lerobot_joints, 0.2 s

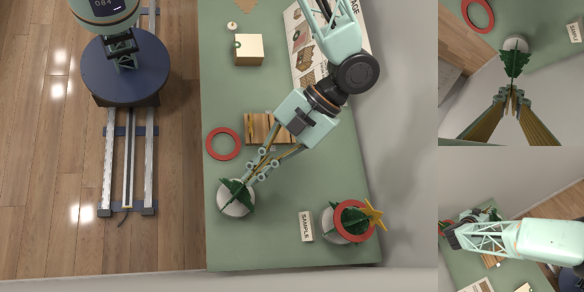R joints -25 53 73 129 -67 -61, 988 174 249, 27 -67 -69, 93 38 0, 3. Torso joints 166. Base. Camera 1125 -42 1042, -28 20 -94, 38 92 8
{"j1.pos": -24.7, "j2.pos": 53.4, "j3.pos": 72.9, "j4.pos": 128.8, "j5.pos": -67.4, "j6.pos": -60.8, "grip.pos": 2, "t1.pos": 166.4, "forward.pos": 0.0, "left.pos": 0.0, "turn_left.pos": 0.0}

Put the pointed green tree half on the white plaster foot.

{"j1.pos": -24.6, "j2.pos": 54.0, "j3.pos": 73.6, "j4.pos": 128.5, "j5.pos": -66.2, "j6.pos": -59.8, "grip.pos": 0, "t1.pos": 166.4, "forward.pos": -0.1, "left.pos": 0.0, "turn_left.pos": 0.0}
